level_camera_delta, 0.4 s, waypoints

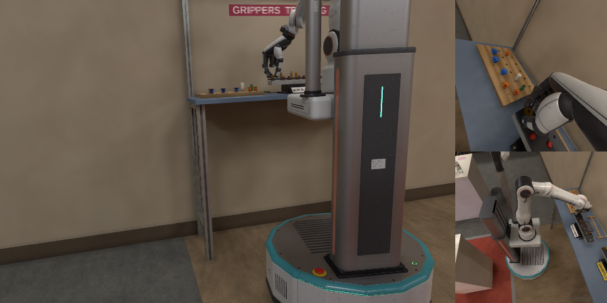R 238 -20 1774, -2 100 0, -74 -2 67, 19, tips 21 44 177, 34 84 179, 9 84 178, -14 57 94, -30 56 85. Base. Camera 934, -1 21 98, 100 5 0

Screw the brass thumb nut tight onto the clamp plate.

R500500500500528500482t504541485i497481493m499483492r500501496l501500497 B500500500
